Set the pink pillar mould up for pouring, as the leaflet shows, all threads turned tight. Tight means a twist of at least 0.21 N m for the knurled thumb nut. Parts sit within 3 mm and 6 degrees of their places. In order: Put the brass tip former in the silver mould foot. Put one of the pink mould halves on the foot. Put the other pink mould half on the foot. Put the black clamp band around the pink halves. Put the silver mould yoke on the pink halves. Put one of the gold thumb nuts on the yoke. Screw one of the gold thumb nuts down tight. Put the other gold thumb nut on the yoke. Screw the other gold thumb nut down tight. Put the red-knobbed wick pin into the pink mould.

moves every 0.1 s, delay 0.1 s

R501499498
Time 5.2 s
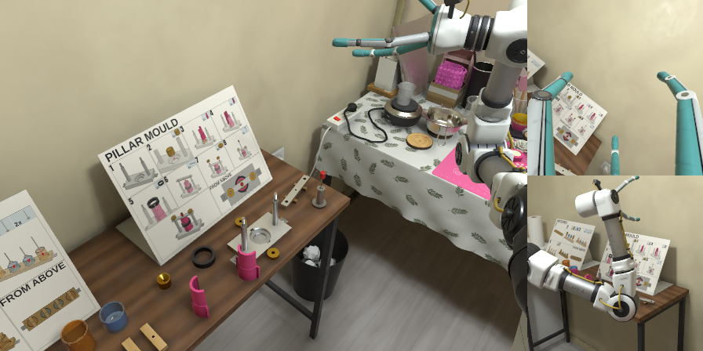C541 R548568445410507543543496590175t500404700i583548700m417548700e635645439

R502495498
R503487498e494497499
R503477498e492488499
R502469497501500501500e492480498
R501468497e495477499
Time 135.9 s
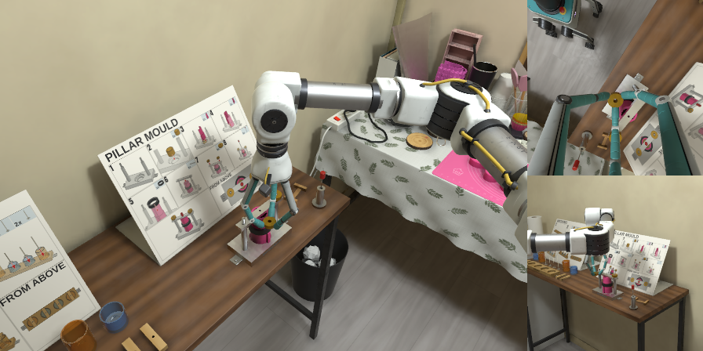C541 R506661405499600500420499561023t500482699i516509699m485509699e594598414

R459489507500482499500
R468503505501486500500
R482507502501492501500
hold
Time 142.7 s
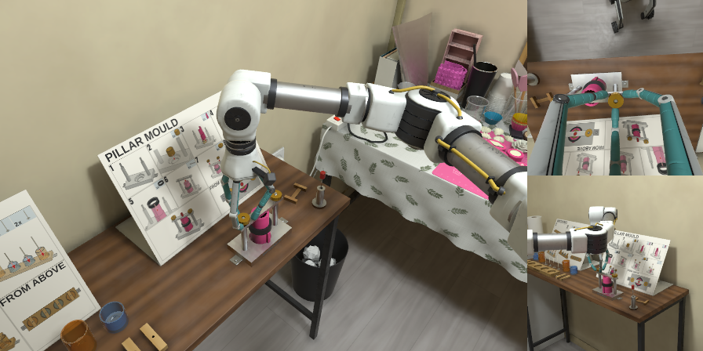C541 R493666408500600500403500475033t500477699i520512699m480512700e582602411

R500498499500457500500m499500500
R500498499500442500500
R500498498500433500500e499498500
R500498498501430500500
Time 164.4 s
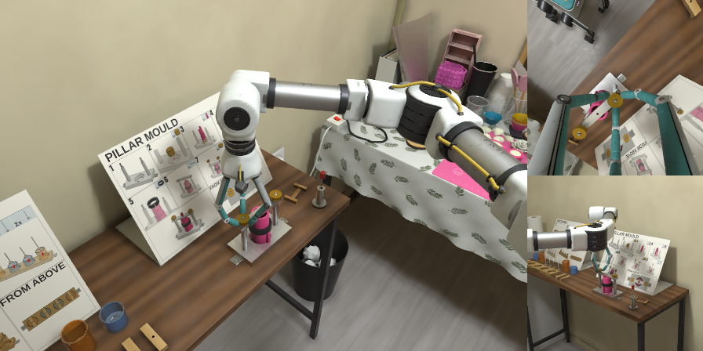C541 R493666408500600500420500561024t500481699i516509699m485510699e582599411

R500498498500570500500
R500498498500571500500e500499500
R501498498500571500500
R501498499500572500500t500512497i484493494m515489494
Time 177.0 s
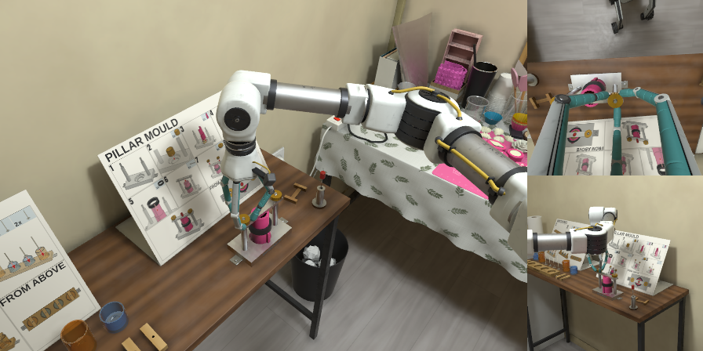C541 R493667408500600500403500476029t500479699i519506700m483514700e582602411

Rt500499500i501503500m498501500
hold
R500499498
Ri499500500
Ri501501500m499499500
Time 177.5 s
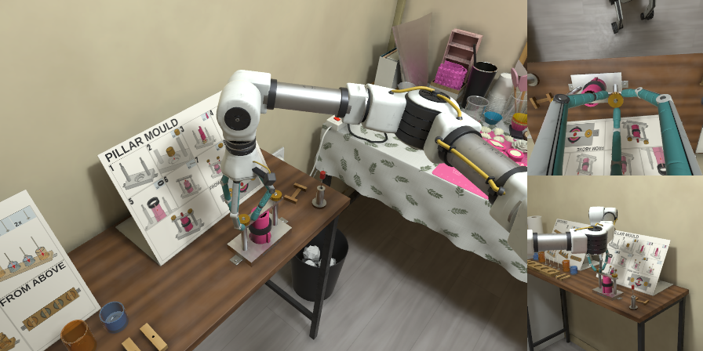C541 R493667408500600500403500476032t500478699i520509700m481515700e582602411

Rt500499501i501502500m498498500
Ri501503500
Rt500498501m499498500
Rt500499500
hold
R501492499501500500500
R503479500502500501500
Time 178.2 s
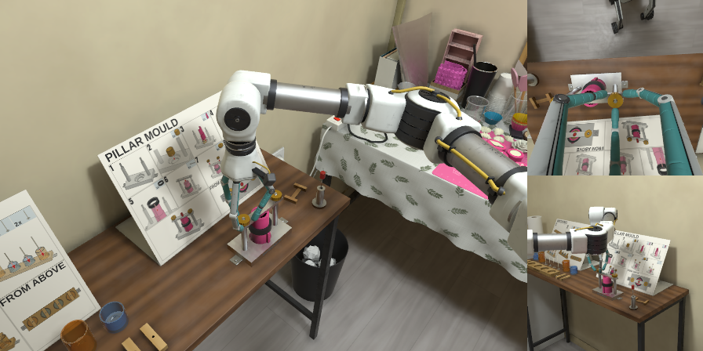C541 R493667408500600500403500476035t500476700i521511700m479512700e582602411

R512470506509498506500
R526470514519495514500
R542477524526492519500
R554484533529490520500
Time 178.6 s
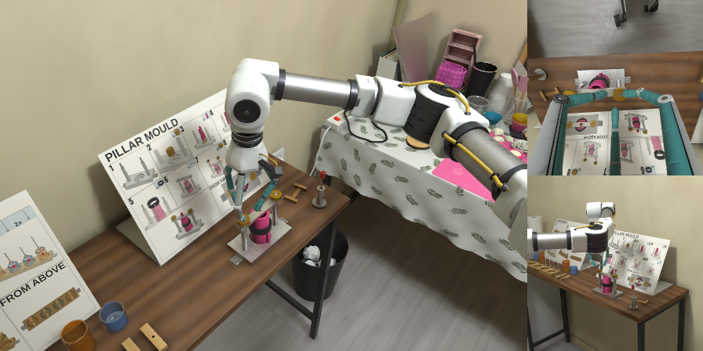C541 R497658412490599514404494472035t500476700i521512700m479512700e596598414

R558490539524489516500
R559494543517488508500
R557495545509488501500
R555496546503489494500
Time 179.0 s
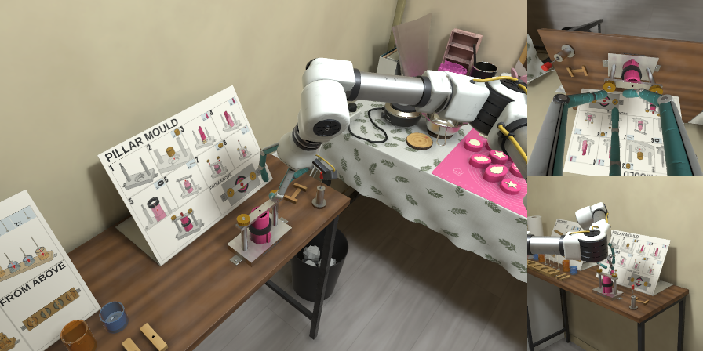C541 R516654428471588536410488457035t500476700i521512700m479512700e628597412

R553498546497490489500
R551499546493490484500
R544501542492491483500
R536504534493493485500
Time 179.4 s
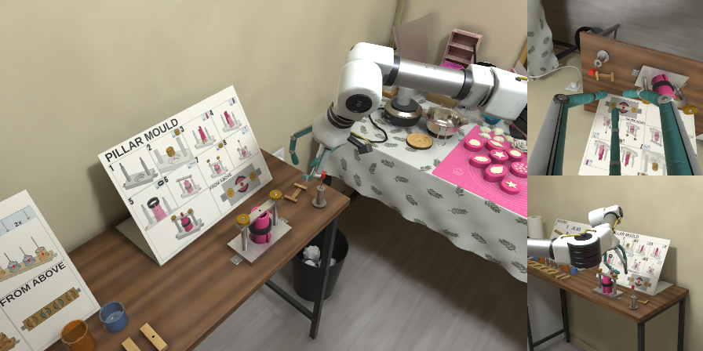C541 R535654443479593530416498446035t500476700i521512700m479512700e638595409

R525505522495495489500
R514503511
R506501503499499497500
R501499499
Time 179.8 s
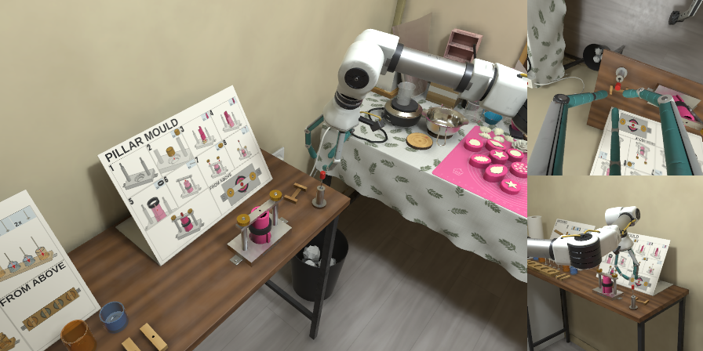C541 R544656451488597523419504441035t500476700i521512700m479512700e637596409

hold
hold
hold
hold
hold
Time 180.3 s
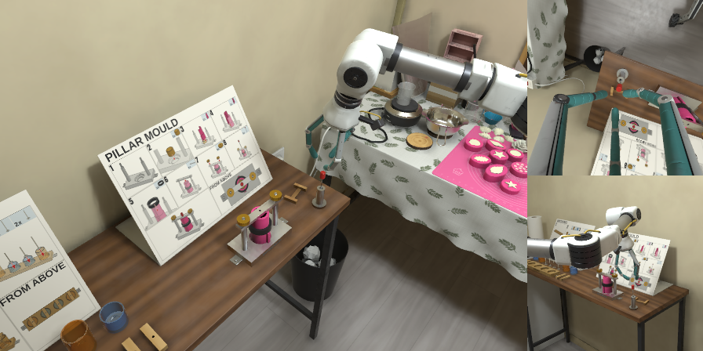C541 R544657451489597523419505442035t500476700i521512700m479512700e637596409

hold
R500499498
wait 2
R500503499493500497500t500501499i498500499m502499499
R499509501486500493500t500506499i493496498m508495498
R498517502482500491500t500502500i498499500m503498500e466504510
R498523502483500491500t500502500i497499500m503498500e467505508
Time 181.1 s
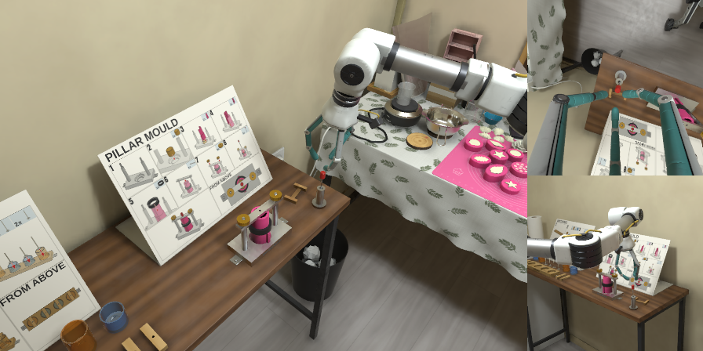C541 R544659451493599513419503441026t500480699i517510698m484509699e630597411

R499524501489500494500t500507498i491495497m508495497e477505505
R501523499t500502500i498499500m502499500e490504502
R501516498t500499501i502501501m497502501e496502501
Re500501500
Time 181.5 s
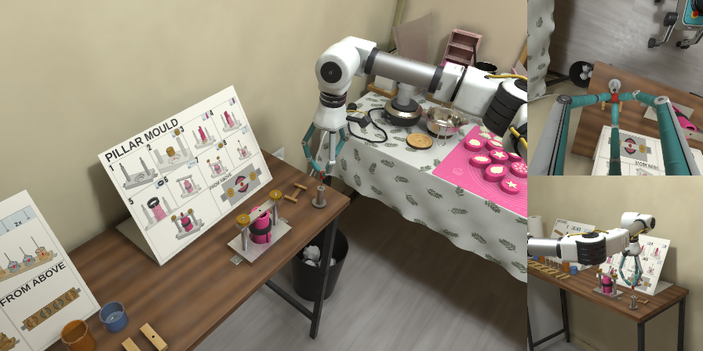C541 R544668450500600500419500441017t500483698i513507698m488507698e625598412

hold
hold
hold
Rt500503500i498499500m502499500
Rt500505500i497498500m504498500
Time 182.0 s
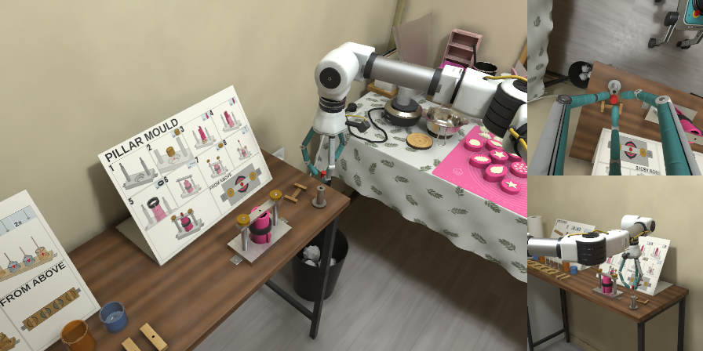C541 R544669450500600501419500441025t500481699i516509699m484510699e625598412

Rt500505500i497498500
Rt500505500i497498500m504498500
Rt500505500i497498500m504497500
Rt500505500i497498500m504497500
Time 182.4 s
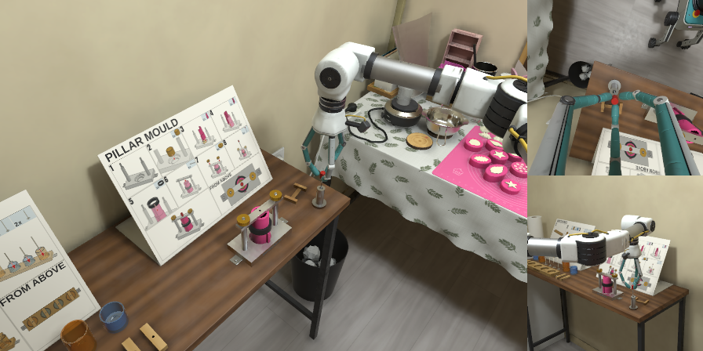C541 R544669450500600501419500441014t500488700i512507699m488507699e625598412

Rt500500499i496498500m500499500
Rt500499500i500500501
Rt500507498i495497498m508496497
Rt500512497i490494496m514493495
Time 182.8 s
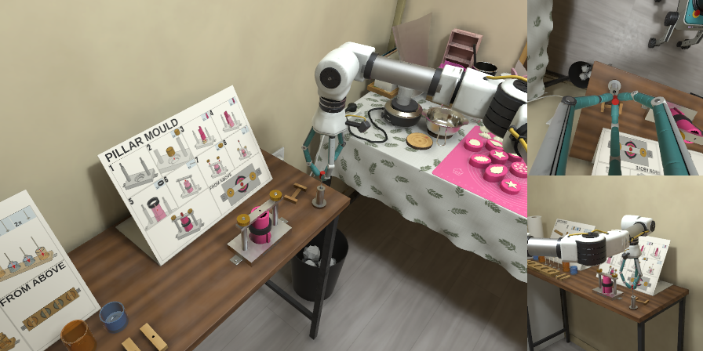C541 R544669450500600501419500441012t500488700i511506700m488506700e625598412

R500497499i488493495m514492495
R500486499i488493495
R500471498m512491495
R499454497
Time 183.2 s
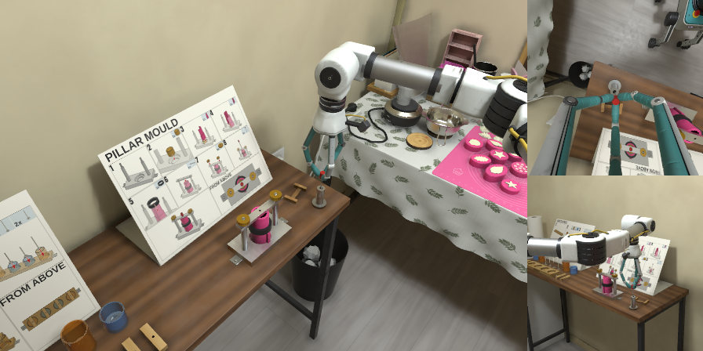C541 R544667451500600501419500441009t500491699i510506699m490506699e625597413

R497444495500497500500m512492495
R485445486499487500500
R471453476499475500500
R460464466499465499500t500510496i487493494m513491494
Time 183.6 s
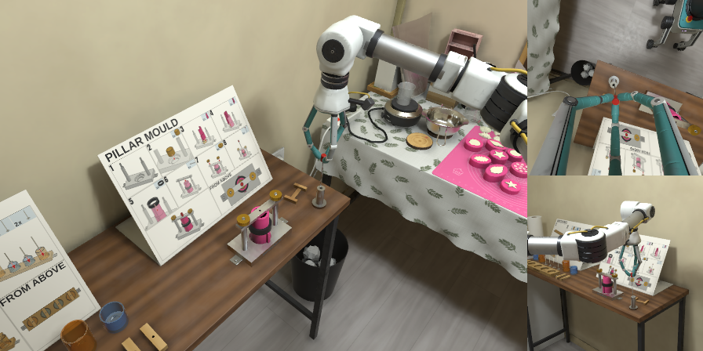C541 R541650448499600500424500435009t500491699i510506699m490506699e620594413

R454471462500460499500i488494495m512492495
R453477459500458499500
R452480459500458500500
R453483460499459500500
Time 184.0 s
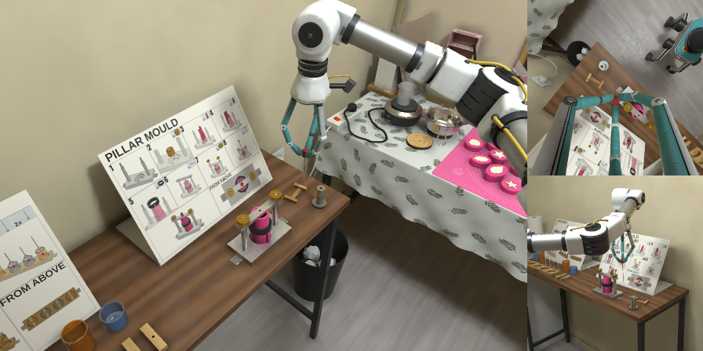C541 R525640436501600500462500407009t500491699i509506699m490506699e606592414

R454485461499460500500
R457488463499462500500
R461491467499466501500e465494495
R471497474500474501500
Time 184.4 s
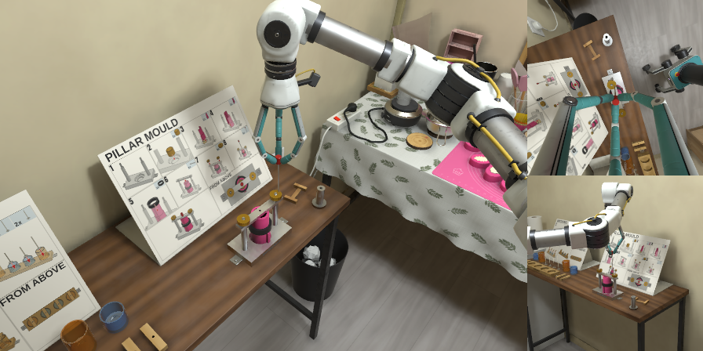C541 R509636423501600499509499400009t500491699i509506699m490506699e591590413

R482502483500483501500
R492504491500491501500
R497502496
hold
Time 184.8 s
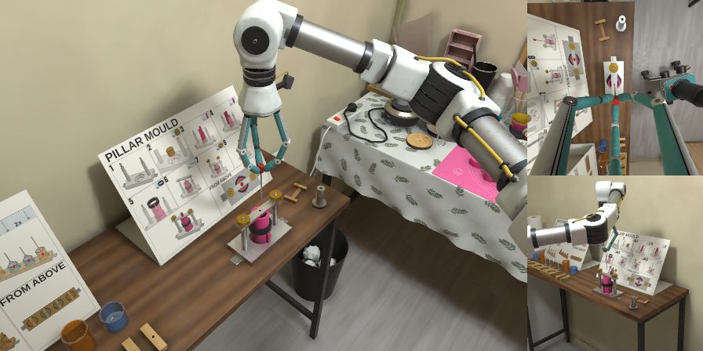C541 R503636418501600499529499404009t500491699i509506699m490506699e587590412

Rt500509497i489493496m513492495
R501499498500500500500
hold
hold
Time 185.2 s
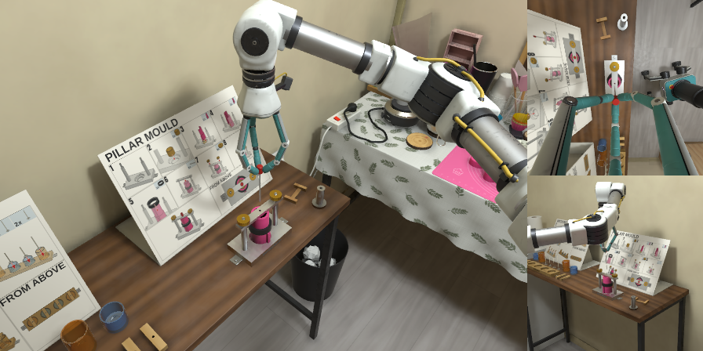C541 R503636418500600499529499404009t500491699i510506699m490506699e587590412

hold
R501502500499500500500
R501507501498500500500
R501511501
R501513500
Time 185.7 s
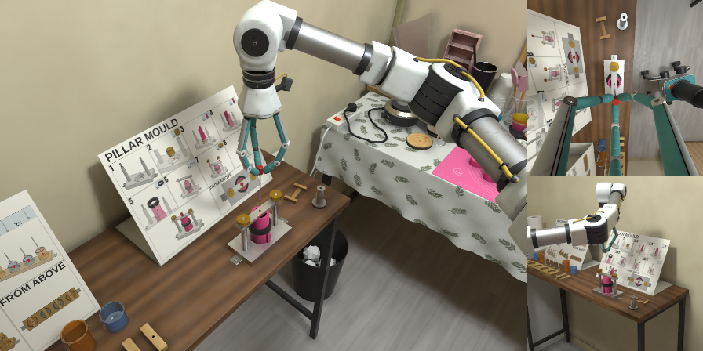C541 R503638418501600497529497404009t500491699i510506699m490506699e588591413

R500511498
R500509498
R500507498
R501505499
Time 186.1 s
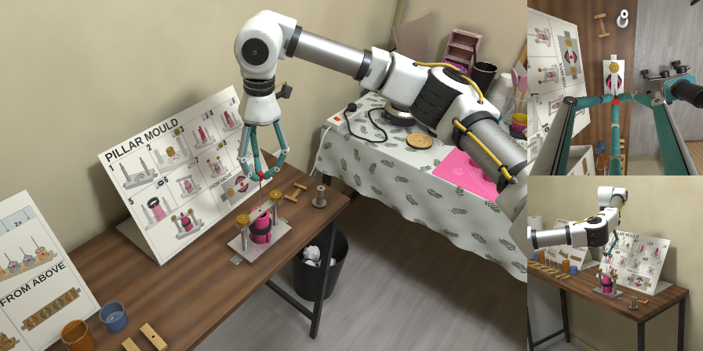C541 R503642418501600497529497404009t500491699i510506699m490506699e588592413

R501504498
R501503498
R500502498
hold
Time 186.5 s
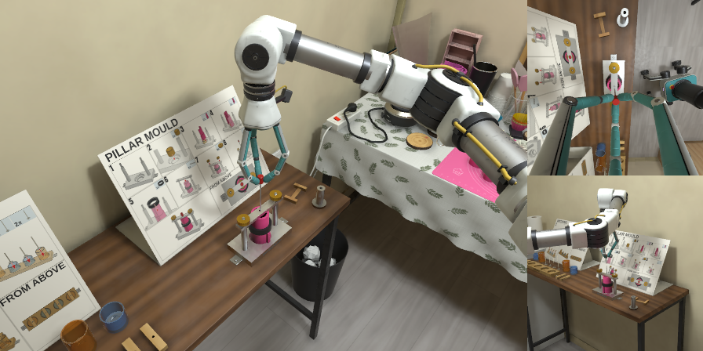C541 R503644418501600497529497404009t500491699i510506699m490506699e589593413

hold
hold
R501505498
R501512498i488494495m514492494
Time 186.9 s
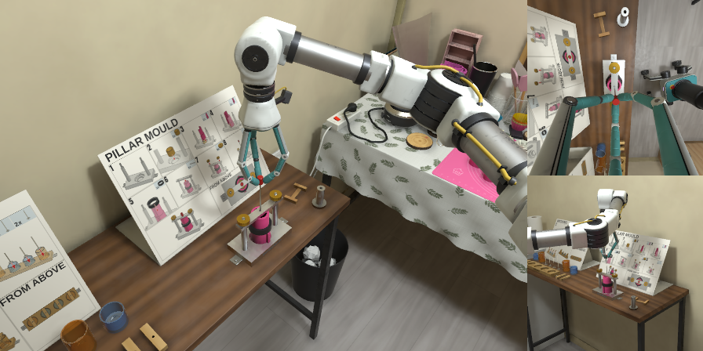C541 R503645418500600497529497404009t500491699i510506699m490506699e589593413

R501523499
R501529499
R501533499
R501533498
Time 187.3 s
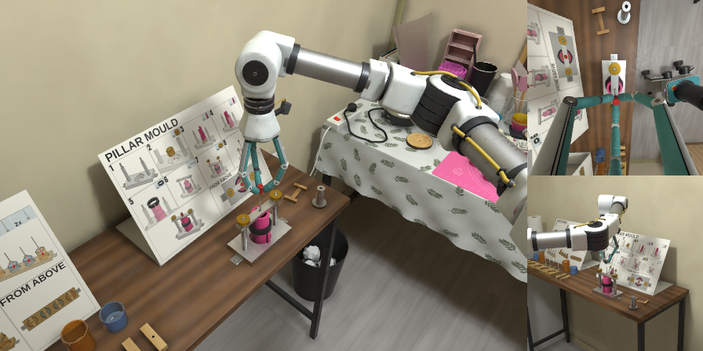C541 R503654418501600497529497404009t500491699i510506699m490506699e590597413

R501530498
R501525499
R501518499
R500512499
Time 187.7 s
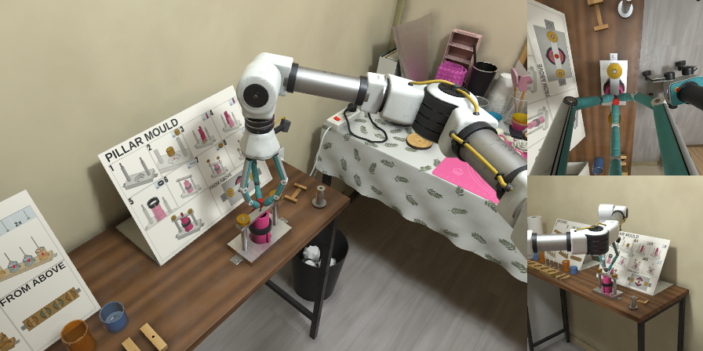C541 R503664418501600497529497404009t500491699i510506699m490506699e591601413

R500508498
hold
hold
hold
